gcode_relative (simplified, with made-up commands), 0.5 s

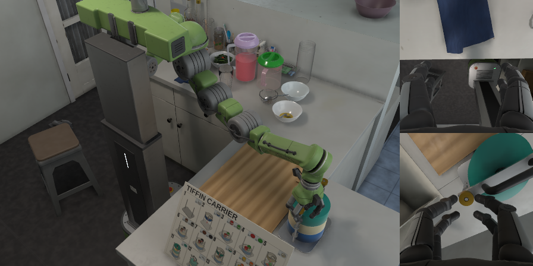R -44 -796 203, 0 0 -100, 88 -47 -1, 31, tips 18 -23 147, 18 23 147, -18 22 146, -18 -22 146. L 459 263 151, 0 0 -100, 0 -100 0, 126, tips 18 74 147, 18 -74 147, -18 -74 147, -18 74 147. Base. Camera -818 -1088 1253, 54 52 -66, 66 -75 -5

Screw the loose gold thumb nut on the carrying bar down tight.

T1 G91 G1 X0.3 Y-1.0 Z0.0 A0.1 B0.0 C1.1 S21.1
T1 M100 (thumb) 0.0 5.9 0.0
T1 M100 (index) 0.0 -6.0 0.8
T1 M100 (middle) 0.0 -3.9 1.0
T1 M100 (ring) 0.0 3.7 1.0
